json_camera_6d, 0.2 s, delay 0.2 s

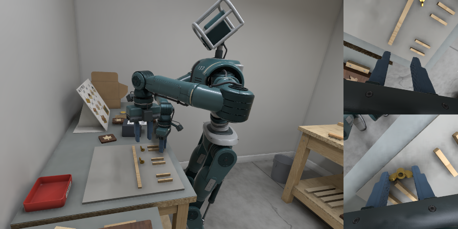R -46 171 937, -7 95 31, -25 28 -93, 38. L -104 83 676, -5 95 31, 87 -12 48, 36. Base. Camera 498, 7 -94 -32
{"right": {"position": [-0.046, 0.171, 0.937], "rotation": [0.966, 0.145, -0.214, -0.248, 0.284, -0.926], "gripper": 0.038}, "left": {"position": [-0.104, 0.083, 0.676], "rotation": [-0.496, -0.296, 0.816, 0.867, -0.117, 0.485], "gripper": 0.036}, "base": [0.000, 0.000, 0.000]}

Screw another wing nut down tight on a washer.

{"right": {"position": [-0.044, 0.139, 0.926], "rotation": [0.966, 0.146, -0.214, -0.248, 0.285, -0.926], "gripper": 0.029}, "left": {"position": [-0.104, 0.084, 0.676], "rotation": [-0.497, -0.296, 0.816, 0.867, -0.117, 0.485], "gripper": 0.036}, "base": [0.000, 0.000, 0.000]}
